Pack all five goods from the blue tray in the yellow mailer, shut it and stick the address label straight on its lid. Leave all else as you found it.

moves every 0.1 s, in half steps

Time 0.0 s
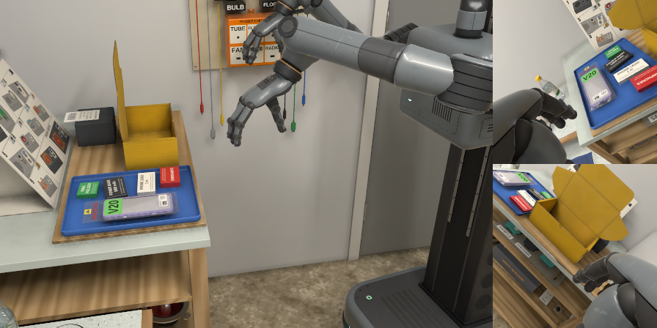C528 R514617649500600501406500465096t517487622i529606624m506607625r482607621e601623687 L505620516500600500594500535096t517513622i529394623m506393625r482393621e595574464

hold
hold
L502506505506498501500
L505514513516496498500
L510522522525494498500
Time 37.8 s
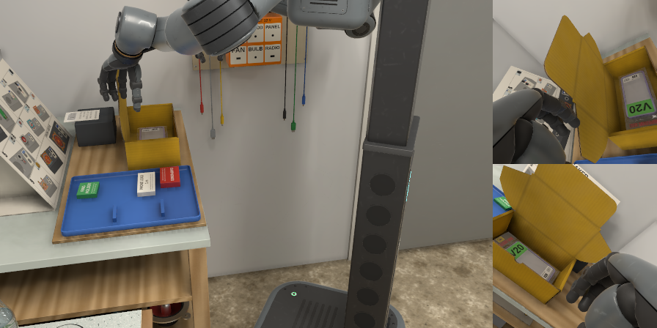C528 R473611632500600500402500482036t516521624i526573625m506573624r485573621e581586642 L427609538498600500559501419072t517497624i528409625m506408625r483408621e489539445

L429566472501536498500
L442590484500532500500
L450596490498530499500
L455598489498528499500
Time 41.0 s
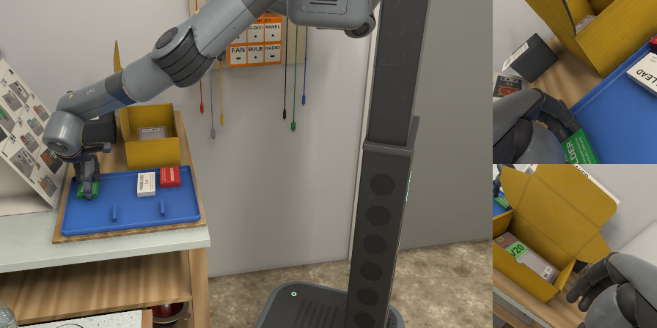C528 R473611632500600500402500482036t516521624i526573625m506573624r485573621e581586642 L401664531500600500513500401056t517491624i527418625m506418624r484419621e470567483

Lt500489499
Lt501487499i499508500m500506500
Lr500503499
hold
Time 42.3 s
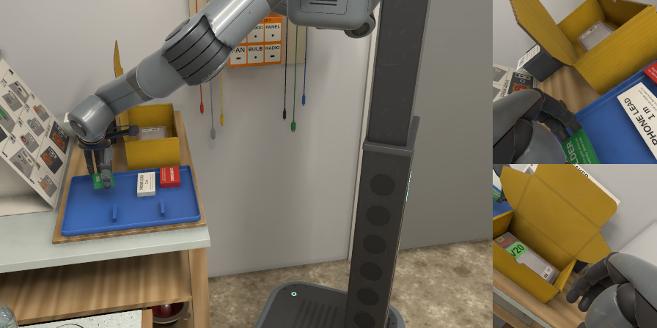C528 R473611632500600500402500482036t516521624i526573625m506573624r485573621e581586642 L415654528499600499534499406055t517491624i527420625m506420625r484420621e479558461

L600478495503460499500e577486426
L595476506503462499500e603526448
L589474521503458499500e621558471
L579472540502452501500
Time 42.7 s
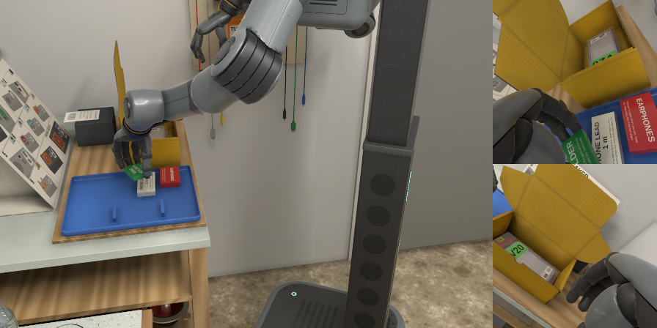C528 R473611632500600500402500482036t516521624i526573625m506573624r485573621e581586642 L436648531501600500561500421055t517491624i527420625m506420625r484420621e500562449

L560470563499452502500
L542470581499454502500
L527474594500456500500
L516478600498460499500
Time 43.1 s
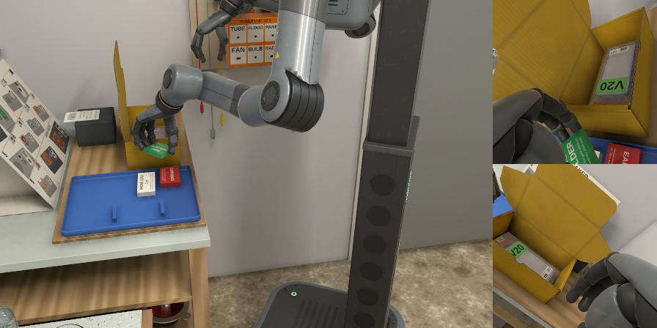C528 R473611632500600500402500482036t516521624i526573625m506573624r485573621e581586643 L445642549500600501584500446055t517491624i527420625m506420625r484420621e519581462

L508480603498462499500
L502482601500460500500e500554613
L493486597499460502500e489540613
L483492591499462502500e481528611
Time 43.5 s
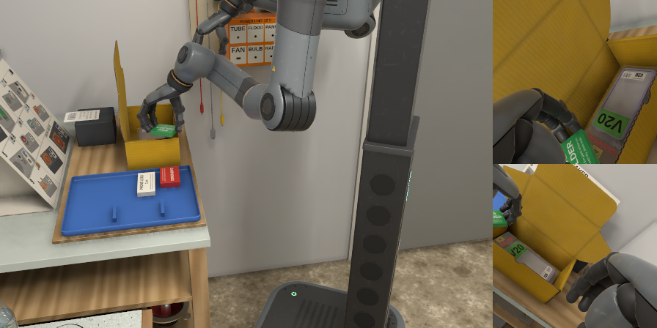C528 R473611632500600500402500482036t516521624i526573625m506573624r485573621e581586642 L444638570500600500596500473055t517491624i527420625m506420625r484420621e519593486

L474496587500462500500e456512597
L466500579500464500500e427496580
L460504574500464500500e411484571
L458506573502464501500e410474573
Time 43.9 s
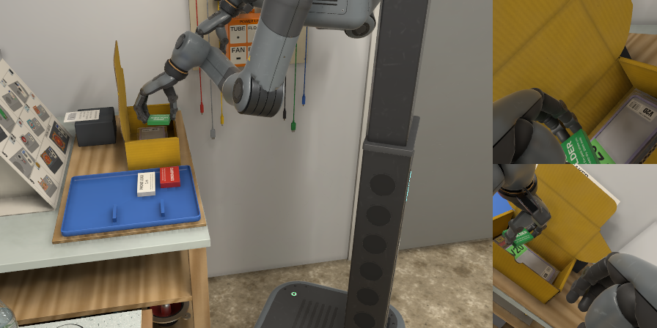C528 R473611632500600500402500482036t516521624i526573625m506573624r485573621e581586642 L436639588500600500600500501055t517491624i527420625m506420625r484420621e505593505

L458504573502464501500e413464580
L462504562500468500500e429462574
L478500536500482500500e461476544
hold
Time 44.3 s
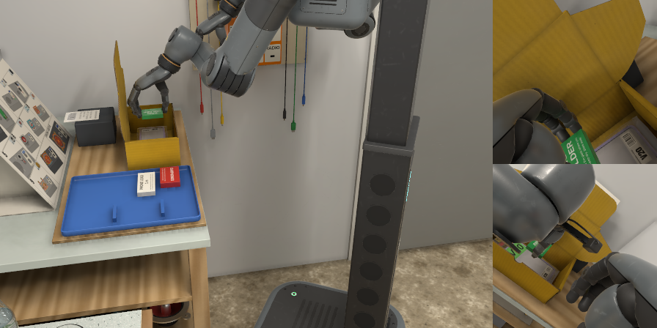C528 R473611633500600500402500482036t516521624i526573625m506573624r485573621e581586642 L430639599500600499598500519055t517491624i527420625m506420625r484420621e491586520

L502500496502500501500
hold
hold
L499526502
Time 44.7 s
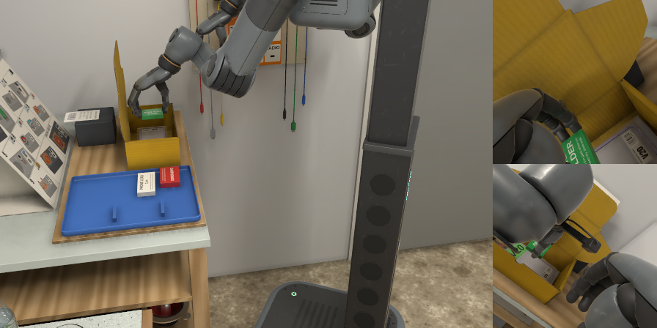C528 R473611632500600500402500482036t516521624i526573625m506573624r485573621e581586642 L430639598500600500598500519055t517491624i527420625m506420625r484420621e491586520

L499554502
L500564500
L501560498t500486499i500507499r500502500
L501544498
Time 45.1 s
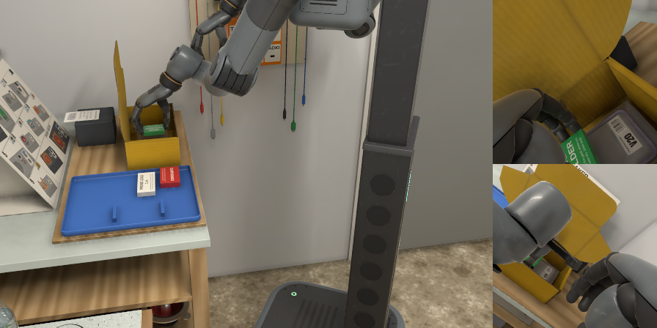C528 R473611632500600500402500482036t516521624i526573625m506573624r485573621e581586642 L430653598500600500598500519055t517491624i527420625m506420625r484420621e492587522

L501528498
L500518500
L500516500
hold
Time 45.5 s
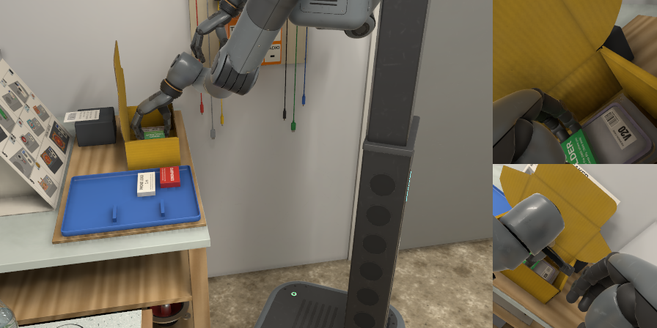C528 R473611632500600500402500482036t516521624i526573625m506573624r485573621e581586642 L430657598500600500598500519055t517491624i527420625m506420625r484420621e493586524

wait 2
Lt500489499i500505499m500504499r500501500
Lt500496500i500502500m500501500
Lt500501500i500499500m500499500r500499500
Lt500501500i500499500m500499500r500498500
Lt500501500i500498500m500498500r500498500
Lt500502500i500498500m500497500r500497500
Lt500503500i500497500r500497500
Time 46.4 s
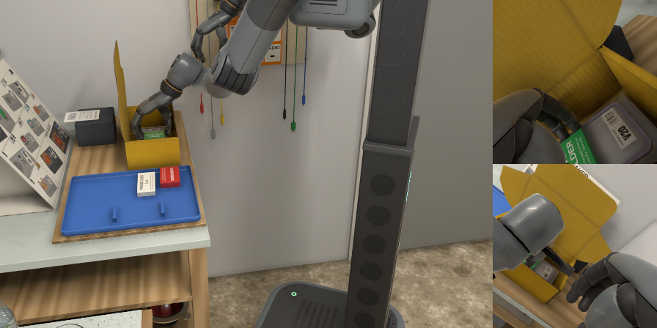C528 R473611632500600500402500482036t516521624i526573625m506573624r485573621e581586642 L430657598500600500598500519060t517494624i527417625m506417625r484417621e493586524

Lt500502500m500498500
L500500500t500499500i500497500m500497500r500497500
Lm500498500
L500492500
L502452501t500499500
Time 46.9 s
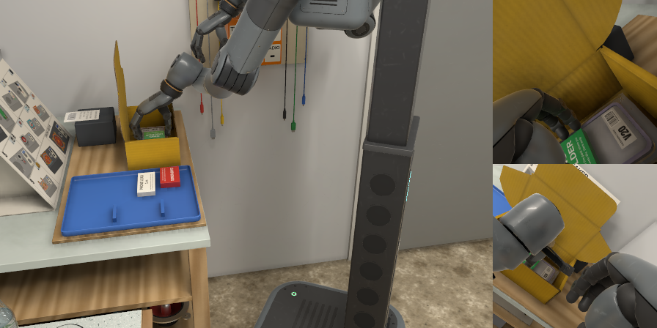C528 R473611632500600500402500482036t516521624i526573625m506573624r485573621e581586642 L430657598500600500598500519064t517494624i527414625m506414625r484414621e493587523

L504414495e491502470
L520410469e495508446
L537430440499500502500e507514423
L548456418498502504500e522516407
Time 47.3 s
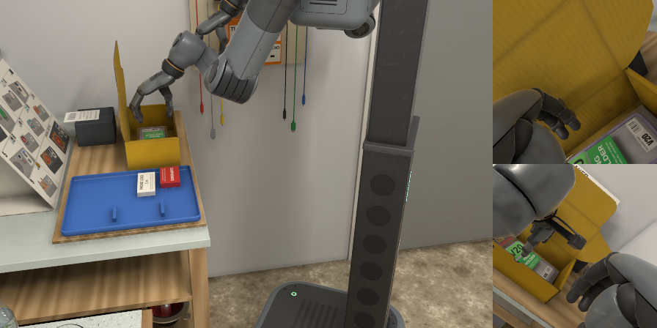C528 R473611632500600500402500482036t516521624i526573625m506573624r485573621e581586642 L434640592499600501598501519064t517494624i527414625m506414625r484413621e493588512

L553474407e534514401
L551486400498502504500e541508398
L546494398e544500397
L540514397497502503500e543490399
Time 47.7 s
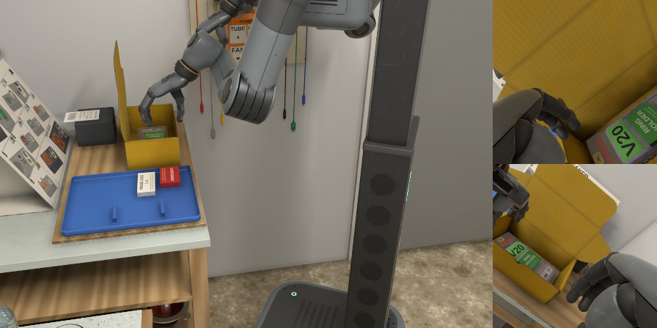C528 R473611632500600500402500482036t516521624i526573625m506573624r485573621e581586642 L445635571496600500598504518064t517494624i527414625m506414625r484413621e501590490

L534534401e542482407
L524560413498502504500e537480424
L515578428e530482445
L509582454e520492474
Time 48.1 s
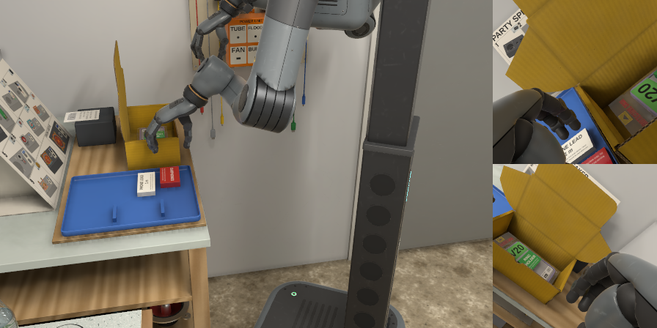C528 R473611632500600500402500482036t516521624i526573625m506573624r485573621e581586642 L450645554494600499598506516064t517494624i527414625m506414625r484413621e509586473

L505570478e509500495
L501540492
L501512498
L500502500
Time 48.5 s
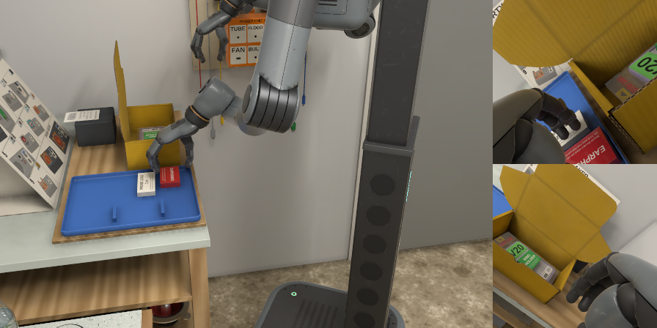C528 R473611632500600500402500482036t516521624i526573625m506573624r485573621e581586642 L451657549494600499598506516064t517494624i527414625m506414625r484413621e510586472

hold
L498500499
L495510496
L495520491
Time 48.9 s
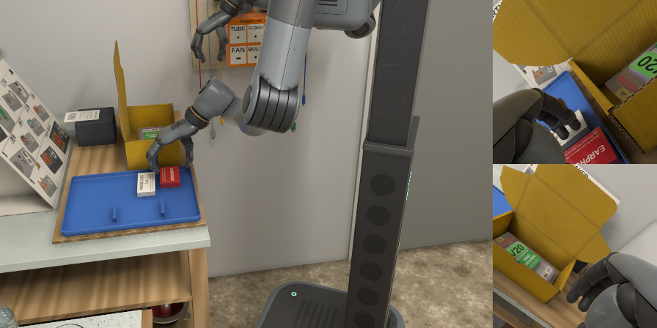C528 R473611632500600500402500482036t516521624i526573625m506573624r485573621e581586642 L450658548494600499598506516064t517494624i527414625m506414625r484413621e510586472

L496522494
L500520496
L500516500
L500514500
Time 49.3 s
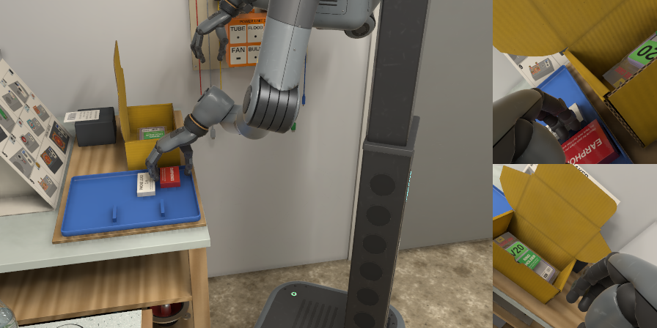C528 R473611632500600500402500482036t516521624i526573625m506573624r485573621e581586642 L450662548494600499598506516063t517494624i527414625m506414624r484413621e511587473

hold
hold
hold
Lt500494500i499506500m500505500r501506500
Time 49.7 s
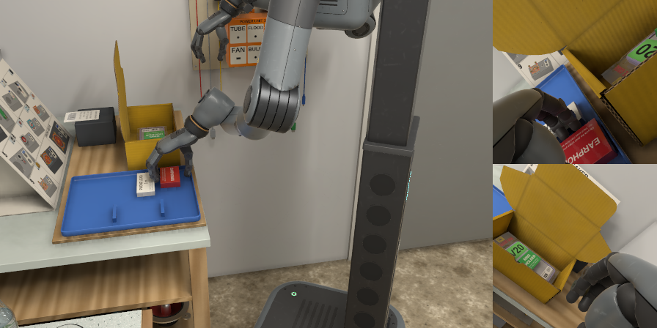C528 R473611632500600500402500482036t516521624i526573625m506573624r485573621e581586642 L450663548493600499598507516062t517493624i527414625m506415624r484413621e511587473

Lt500489500i499512500m500511500r501511500
Lt500488500i499511500r501511500
Lt500496500i500501500m500501500r500505500
Lt501492499i500501500m500499500r500503500
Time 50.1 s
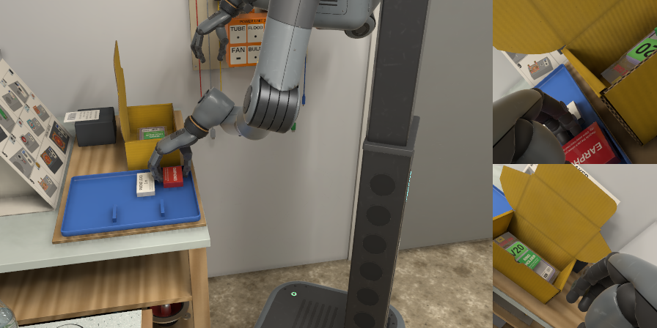C528 R473611632500600500402500482036t516521624i526573625m506573624r485573621e581586642 L450663548494600499598506516047t517487624i526423625m506423625r485424621e511587473

Lt501487498i500504499m500501499r500501500
Lt501487498i500506499
Lt500487498i499508499m500505499r500502500
hold
hold
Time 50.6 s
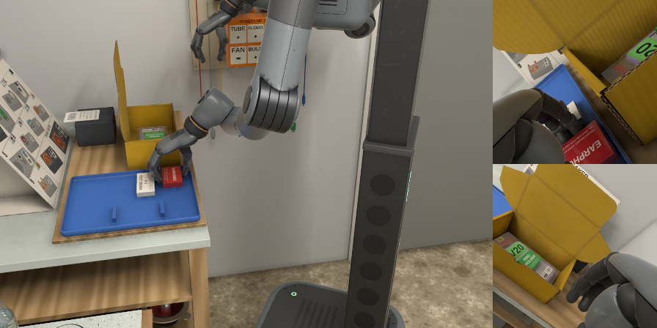C528 R473611632500600500402500482036t516521624i526573625m506573624r485573621e581586642 L450663548494600499598506516045t517484623i526423625m506423624r485423621e511587473

Lm500504500
Lr500503499
L500494500
L500482500
L503462499
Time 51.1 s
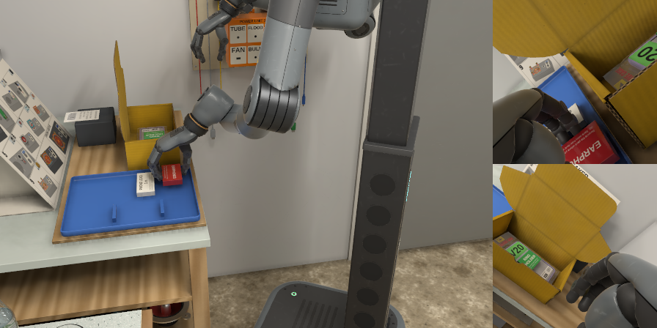C528 R473611632500600500402500482036t516521624i526573625m506573624r485573621e581586642 L450661548494600499598506516045t517485623i526423625m506423625r485424621e511587473

L506436496500498500500e501488478
L506418502e496488483
L500412520500498500500e491498501
L487426546500496500500e480512533
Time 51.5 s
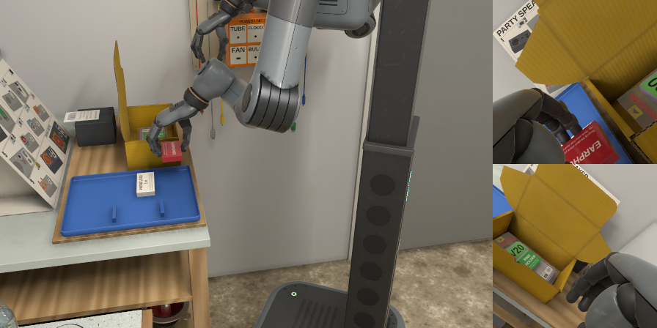C528 R473611632500600500402500482036t516521624i526573625m506573624r485573621e581586642 L450643550493600499598507518045t517485623i526423625m506423625r485424621e510585470

L473450578e465524568
L464472595500498500500e458526589
L460486598e456520597
L462492593500498500500e458510593
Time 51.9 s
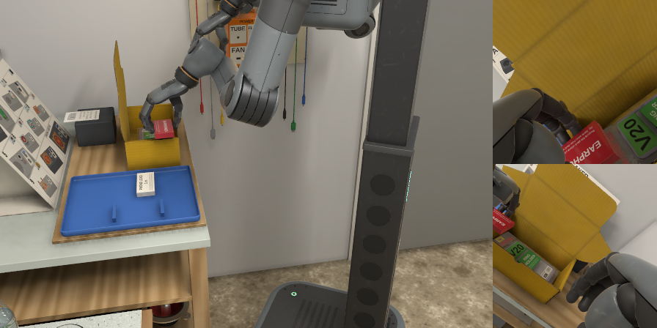C528 R473611632500600500402500482036t516521624i526573625m506573624r485573621e581586642 L442637570494600499598506520045t517485623i526423625m506423625r485424621e502590487

L466496585
L465500581
L464504578
L464506578
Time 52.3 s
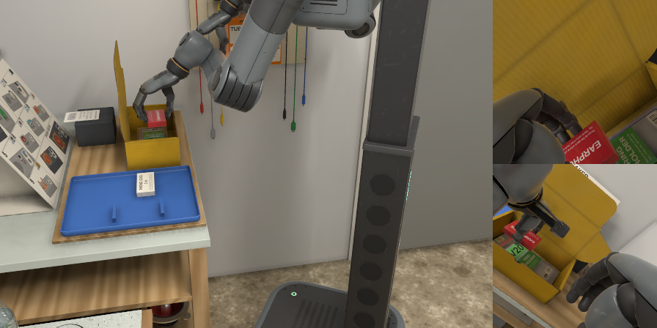C528 R473611632500600500402500482036t516521624i526573625m506573624r485573621e581586642 L436638586494600499598506520045t517485623i526423625m506423625r485424621e494589506

L464506580500498500500
L471504562
L487500529
hold
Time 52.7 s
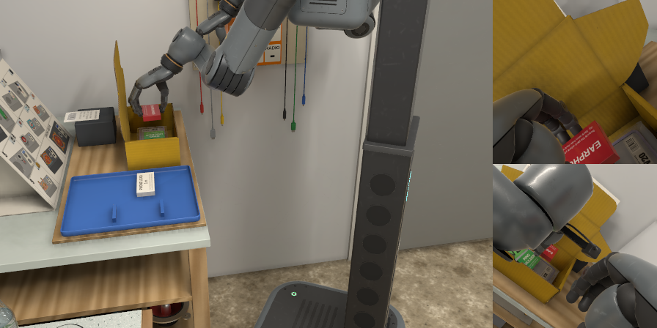C528 R473611633500600500402500482036t516521624i526573625m506573624r485573621e581586642 L430639599494600498598506521045t517485623i526423625m506423625r485424621e490586520

hold
L500500496502500501500
hold
hold
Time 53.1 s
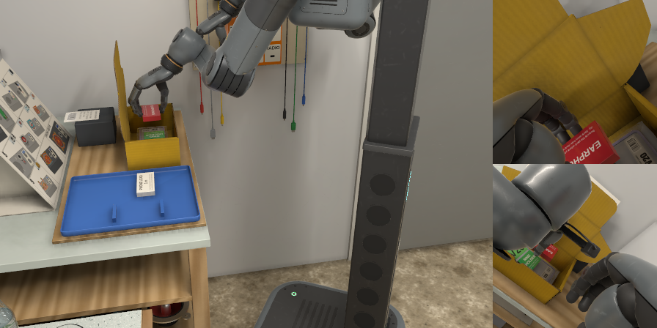C528 R473611632500600500402500482036t516521624i526573625m506573624r485573621e581586642 L430639598494600499598506521045t517485623i526423625m506423625r485424621e491586520

L502532501499502502500
L504562500499504502500
L503562497e502500505
L501546498
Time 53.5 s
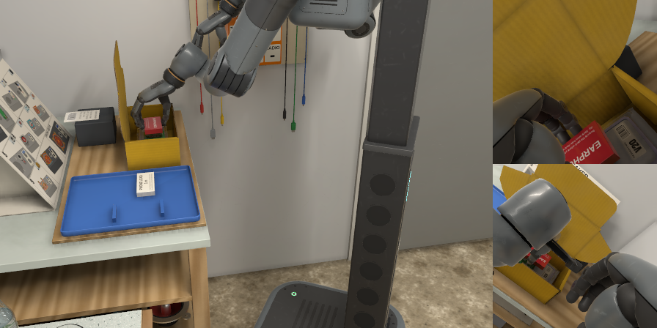C528 R473611632500600500402500482036t516521624i526573625m506573624r485573621e581586642 L430649598493600499598507519045t517485623i526423625m506423625r485424621e491586521

L498532499
L502522501
L500512500
L500504500
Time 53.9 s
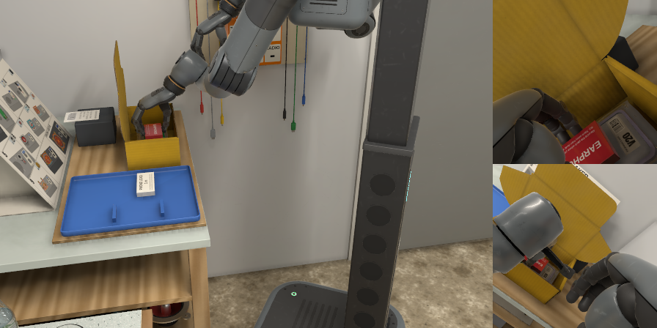C528 R473611632500600500402500482036t516521624i526573625m506573624r485573621e581586642 L430654598493600499598507519045t517485623i526423625m506423625r485424621e492586522

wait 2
Lt499490499i500505499m500503499r500501500
Lt500497500i500502500m500501500
Lt500501500i500499500m500499500r500499500
Li500499500m500498500r500499500
Lt500501500i500498500m500498500r500498500
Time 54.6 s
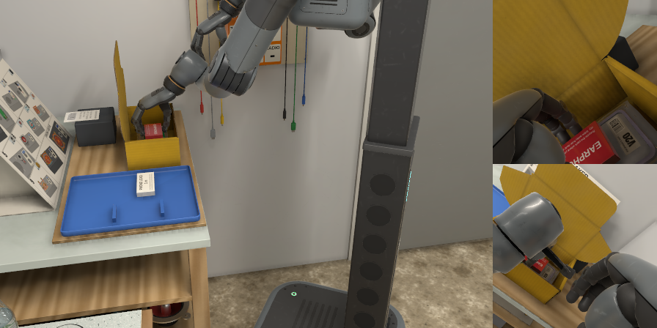C528 R473611632500600500402500482036t516521624i526573625m506573624r485573621e581586642 L430654598493600499598507519048t517486623i526422625m506422625r485423621e492586522

Lt500502500i500498500m500497500r500497500
Lt500504500i500495500m500495500r500495500
Lr500495500
Lt500502500
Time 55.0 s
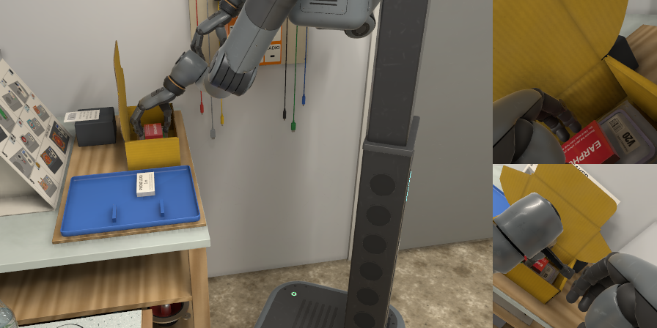C528 R473611632500600500402500482036t516521624i526573625m506573624r485573621e581586642 L430654598493600499598507519057t516490623i527417625m506417625r484417621e492586522

hold
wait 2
L501492498
L503454497
L507418490
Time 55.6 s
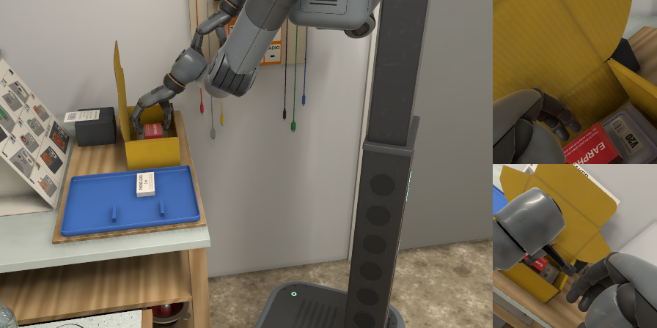C528 R473611632500600500402500482036t516521624i526573625m506573624r485573621e581586642 L430650598493600499598507519057t516490623i527417625m506416625r484417621e492587521

L522418464501500498500e502510444
L539438434e514516421
L547460416500502496500
L550476408
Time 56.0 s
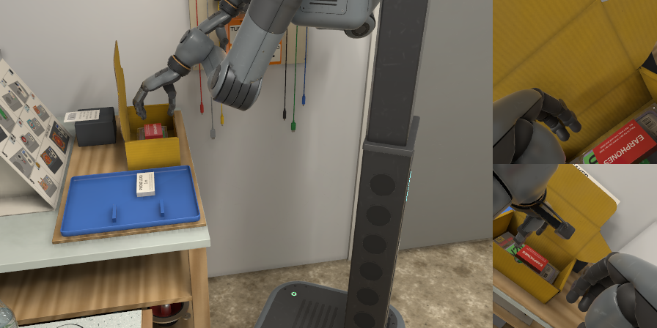C528 R473611632500600500402500482036t516521624i526573625m506573624r485573621e581586642 L437636586495600500598505519057t516490623i527417625m506416625r484417621e495590505

L547492405499500497500
L544506403499500497500
L535524404500502496500e538488405
L523536405500502496500e532480409
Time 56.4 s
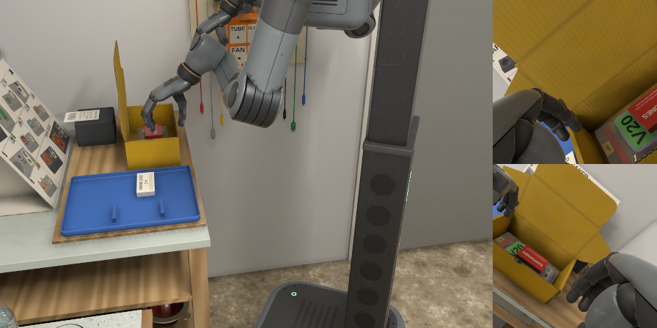C528 R473611632500600500402500482036t516521624i526573625m506573624r485573621e581586642 L447637565497600500598503518057t516490623i527417625m506416625r484417621e504589484

L505544413e525478426
L485550424499500497500e515480445
L466552438e501482463
L454554450502502496500
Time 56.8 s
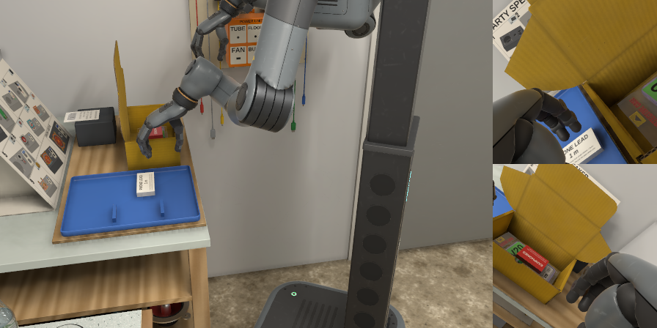C528 R473611632500600500402500482036t516521624i526573625m506573624r485573621e581586642 L444647548499600500598501518057t516490623i527417625m506416625r484417621e507585472

L447554456
L450548459
L470528474
L491508492500500500500
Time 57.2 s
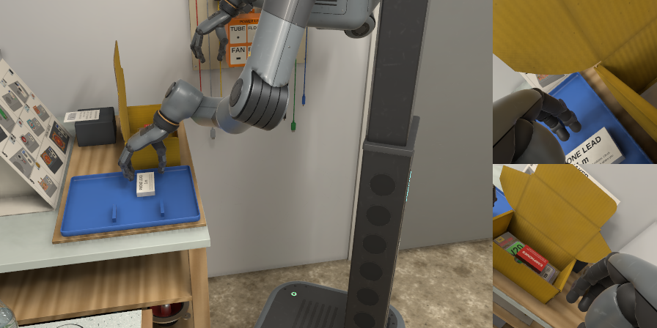C528 R473611632500600500402500482036t516521624i526573625m506573624r485573621e581586642 L435657540500600501599500517057t516490623i527417625m506416625r484417621e505583470

hold
hold
hold
hold
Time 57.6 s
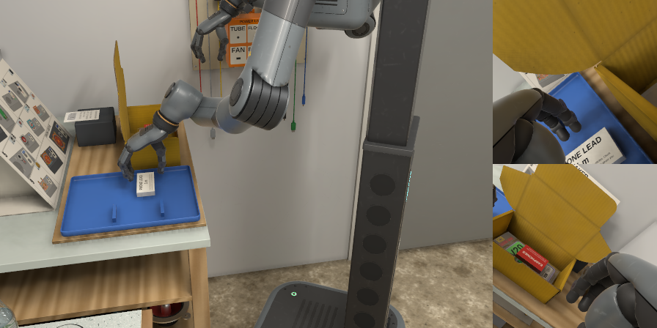C528 R473611632500600500402500482036t516521624i526573625m506573624r485573621e581586642 L435657540500600501599500517057t516490623i527417625m506416625r484417621e505583470

L496512498
L493524495
L494524498
L500518500500498500500
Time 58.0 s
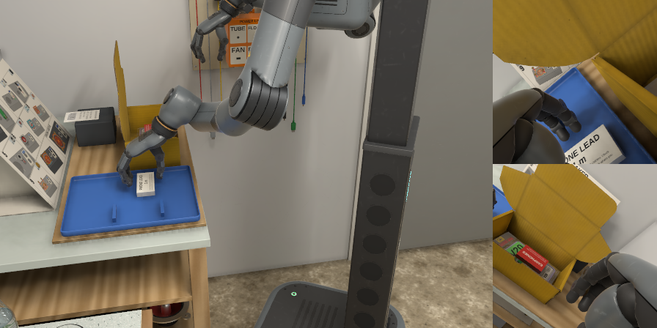C528 R473611632500600500402500482036t516521624i526573625m506573624r485573621e581586642 L434660539500600500599500517057t516490623i527417625m506416625r484417621e505584471

L502516501
L500514500
L500508500
hold
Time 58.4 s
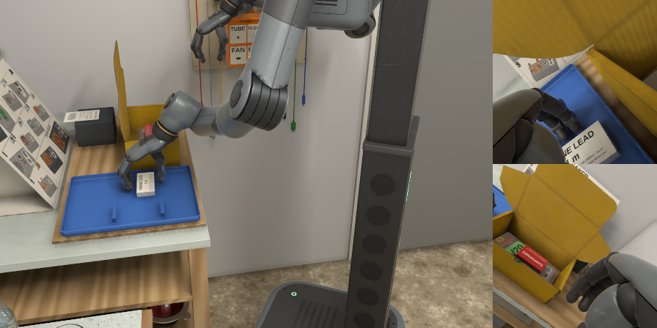C528 R473611632500600500402500482036t516521624i526573625m506573624r485573621e581586642 L434664540500600500598500518057t516490623i527417625m506416625r484417621e505585473

hold
hold
Lt500493500i499506500m500506500r501506500
Lt500488500i499511500m500511500r501511500
Lt500488500i499512500m500512500r501511500
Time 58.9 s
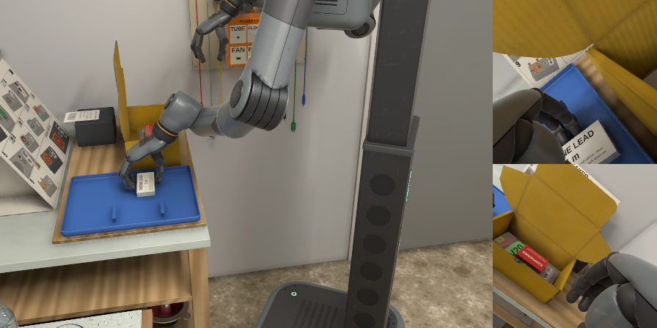C528 R473611632500600500402500482036t516521624i526573625m506573624r485573621e581586642 L434664540500600500598500518042t516483624i526424625m506424625r485424621e505585472

Lt501496500i500501500m500501500r500505500
Lt501493499i500501499m500498499r500501500
Lt501487498i500504499m500500499r500501500
hold
Lt500487498i499508499m500504500
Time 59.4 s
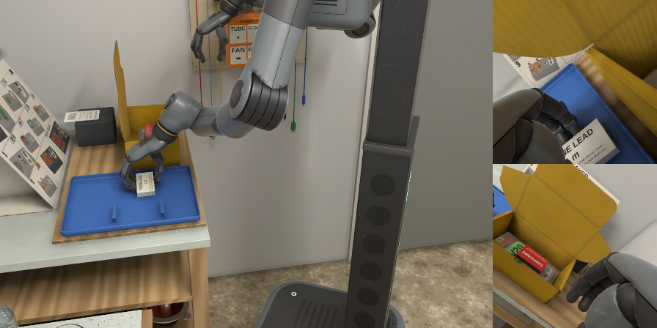C528 R473611632500600500402500482036t516521624i526573625m506573624r485573621e581586642 L434664540500600500598500518040t517481623i526424625m506424624r485425621e505585472

Li499509499
Lm500504499
hold
hold
L500494500
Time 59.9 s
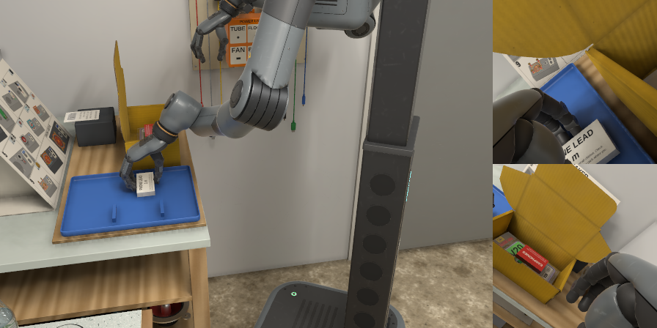C528 R473611632500600500402500482036t516521624i526573625m506573624r485573621e581586642 L434664540500600500598500518039t517481624i526425625m506425624r485425621e505585472

L500484500
L508466501e497490486
L521448507e502488479
L539436515e512494481
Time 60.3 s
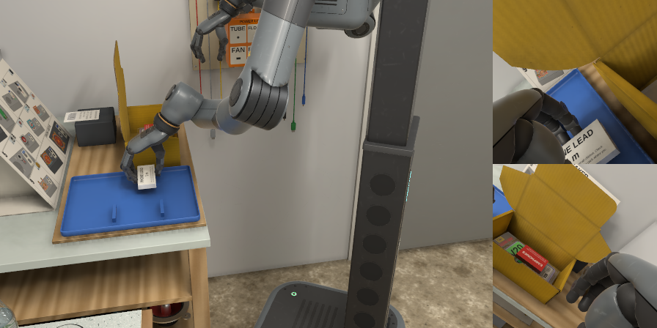C528 R473611632500600500402500482036t516521624i526573625m506573624r485573621e581586642 L436657540500600501598500518039t517481624i526425625m506425624r485425621e505583470

L557430524e521500487
L559432540e515508504
L543440562500498500500e502518531
L520450580e484526558
